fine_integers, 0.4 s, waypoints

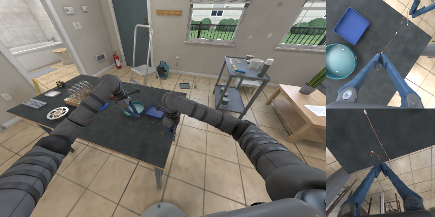R 481 -115 73, -1 -1 -100, 78 -62 -1, 0. L 605 81 132, -3 -35 -94, -100 6 1, 0. Camera 102 -12 633, 73 -11 -67, -15 -99 0
48063,-11484,7346,-28307,-13599,252,0,60545,8122,13188,19559,-20819,3438,0

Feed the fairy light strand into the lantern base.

51472,-12212,6412,-26960,-15657,-707,1,61156,8998,13605,13165,-23960,2990,55
